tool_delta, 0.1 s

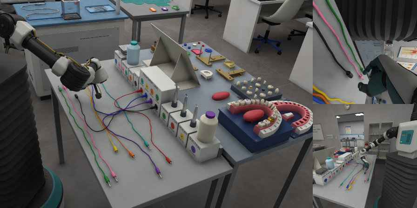R -358 962 1484, -25 71 66, -94 0 -34, 13, tips 15 27 124, 15 67 125, 6 43 74, -10 40 66, -21 39 59. Base. Camera 1022, 5 57 82, 100 -9 0

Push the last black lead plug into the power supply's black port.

R511501508501500499501t500500500i500500500m500500499r500500500l500500500 B500500500
